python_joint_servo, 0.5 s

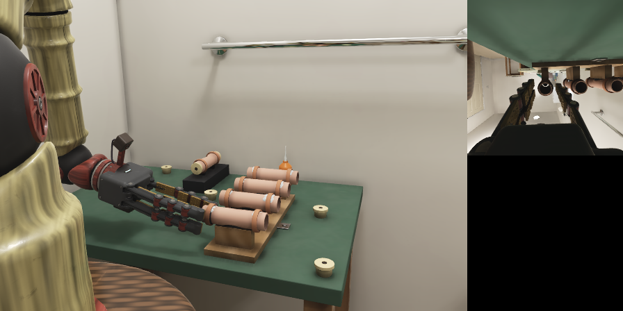R joints -12 36 34 96 -53 84 -11, 415 -140 65, -38 -90 -24, 92 -39 0, 49. Torso joints 152. Camera -233 -183 336, 97 -3 -26, -4 -100 -2
arm.servo_j([-0.216, 0.624, 0.589, 1.681, -0.924, 1.474, -0.199])
arm.gripper.move(0.049)
torso.move(0.152)

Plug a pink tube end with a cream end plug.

arm.servo_j([-0.235, 0.613, 0.574, 1.673, -0.898, 1.472, -0.220])
arm.gripper.move(0.044)
